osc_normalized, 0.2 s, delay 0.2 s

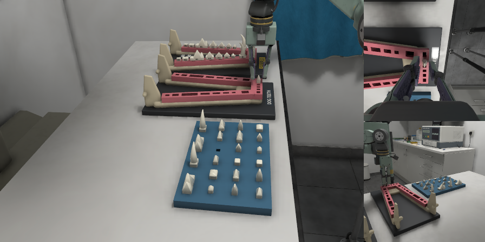R 543 -58 94, 0 0 -100, -100 4 0, 22. Camera 599 960 538, 16 -84 -52, -99 -15 -7

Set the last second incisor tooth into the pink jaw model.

[0.043, 0.320, 0.035, 0.000, 0.000, 0.000, 0.63]
